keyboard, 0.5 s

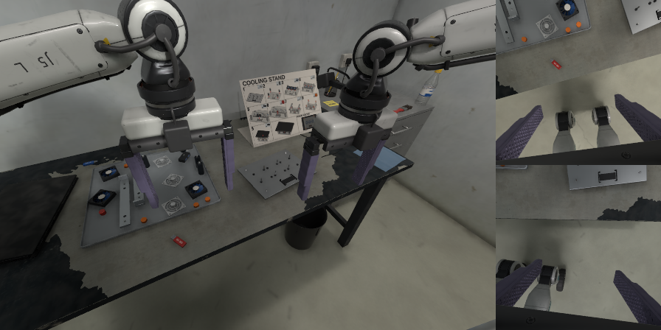R 178 318 313, 0 100 0, 95 0 32, 128. L -104 289 270, 0 100 0, 95 0 32, 128. Base. Head -19 40. Camera 564, 0 64 77, 100 0 0

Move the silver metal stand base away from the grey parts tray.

B 0 0 -12.1
